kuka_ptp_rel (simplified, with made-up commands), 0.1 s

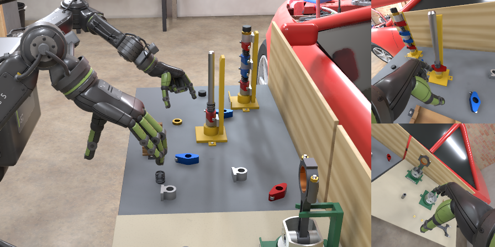R joints 126 81 -81 99 91 -98 18, 397 -446 379, 0 0 -100, 100 0 0, 96, tips 15 -12 123, 21 106 124, 4 106 125, -13 107 122, -28 104 102. L joints 112 72 -120 124 45 -57 113, 497 282 141, 29 -38 -88, -82 -57 -2, 59, tips 15 4 124, 15 -97 126, 6 -43 74, -10 -40 66, -21 -39 59. Torso joints 330. Base. Camera 491 -1196 816, 1 89 -46, 100 -2 -2

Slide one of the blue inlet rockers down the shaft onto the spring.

L: PTP_REL {A1 -1.55, A2 -1.47, A3 0.08, A4 -0.29, A5 0.13, A6 3.79, A7 -2.79}
L: GRIP(60.2)
